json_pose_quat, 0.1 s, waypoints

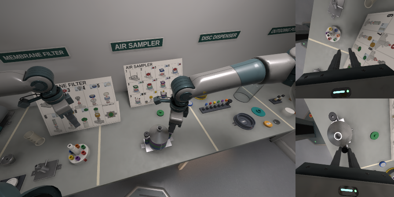R 442 -77 150, 0 0 -100, 99 -12 0, 25. L 405 399 178, 0 0 -100, 64 77 0, 31. Base. Camera 135 11 675, 68 7 -73, 11 -99 0
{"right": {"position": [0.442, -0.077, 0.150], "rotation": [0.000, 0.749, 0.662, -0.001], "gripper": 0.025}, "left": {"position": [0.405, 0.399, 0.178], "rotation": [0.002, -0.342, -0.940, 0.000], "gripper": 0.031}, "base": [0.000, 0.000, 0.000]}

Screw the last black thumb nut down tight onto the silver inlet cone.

{"right": {"position": [0.442, -0.078, 0.150], "rotation": [0.000, 0.890, 0.456, -0.001], "gripper": 0.012}, "left": {"rotation": [0.002, -0.346, -0.938, 0.000]}}
